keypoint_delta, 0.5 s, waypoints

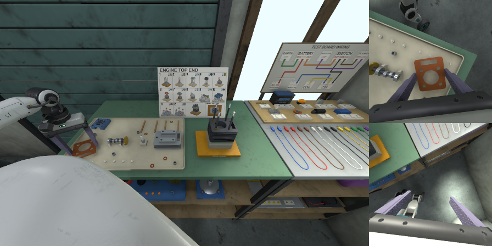R 438 207 25, 0 100 0, 83 0 -56, 128. L -470 468 351, 0 100 -4, -87 -2 -50, 92. Base. Head 34 42. Camera 506, 0 67 74, 100 0 0

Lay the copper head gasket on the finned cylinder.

R500500500 L669415512527501485474501520 B500500500
